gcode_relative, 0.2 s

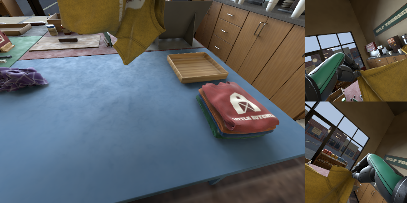R 696 -76 539, 78 1 -63, 63 -10 77, 0, tips 14 40 125, 22 52 126, 4 51 126, -12 47 121, -28 49 109. L 759 228 521, 53 -61 -60, -60 23 -76, 0, tips 15 -40 125, 23 -51 126, 3 -50 125, -13 -47 122, -28 -48 110. Base. Head -6 30. Camera 205 -9 378, 70 -9 -71, -10 -99 3

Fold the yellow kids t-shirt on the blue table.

T1 G91 G1 X12.9 Y-6.3 Z-7.1 A-0.1 B-1.0 C0.0 S0.0
T2 G91 G1 X13.8 Y-5.4 Z-7.0 A0.8 B-2.0 C2.1 S0.2
